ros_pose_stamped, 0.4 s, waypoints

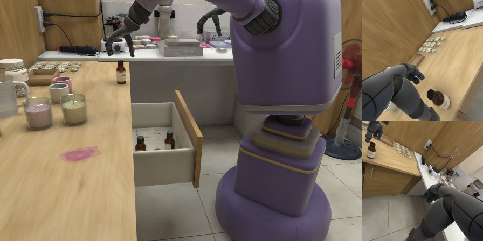R 406 77 390, 0 0 -100, 100 0 0, 83, tips 17 -11 104, 26 92 107, 7 92 107. L 600 444 318, 0 0 -100, -88 -47 0, 74, tips 17 5 106, 26 -85 106, 7 -85 106. Camera -223 1226 544, 50 -76 -42, -82 -57 4
right_pose: {position: {x: 0.4061, y: 0.0770, z: 0.3899}, orientation: {x: -0.707, y: -0.707, z: 0.002, w: 0.000}}
right_gripper: {position: 0.0826}
right_thumb: {thumb_x: 0.0167, thumb_y: -0.0108, thumb_z: 0.1042}
right_index: {index_x: 0.0263, index_y: 0.0917, index_z: 0.1066}
right_middle: {middle_x: 0.0072, middle_y: 0.0917, middle_z: 0.1066}
left_pose: {position: {x: 0.6001, y: 0.4444, z: 0.3181}, orientation: {x: -0.856, y: 0.516, z: 0.003, w: 0.000}}
left_gripper: {position: 0.0738}
left_thumb: {thumb_x: 0.0168, thumb_y: 0.0049, thumb_z: 0.1055}
left_index: {index_x: 0.0263, index_y: -0.0846, index_z: 0.1062}
left_middle: {middle_x: 0.0072, middle_y: -0.0846, middle_z: 0.1062}

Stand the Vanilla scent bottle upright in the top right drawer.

right_pose: {position: {x: 0.4063, y: 0.0771, z: 0.3898}, orientation: {x: -0.707, y: -0.707, z: 0.001, w: 0.000}}
left_pose: {position: {x: 0.6022, y: 0.4430, z: 0.2960}, orientation: {x: -0.854, y: 0.519, z: 0.006, w: -0.001}}
left_gripper: {position: 0.0624}
left_thumb: {thumb_x: 0.0168, thumb_y: -0.0002, thumb_z: 0.1055}
left_index: {index_x: 0.0263, index_y: -0.0786, index_z: 0.1062}
left_middle: {middle_x: 0.0072, middle_y: -0.0786, middle_z: 0.1062}
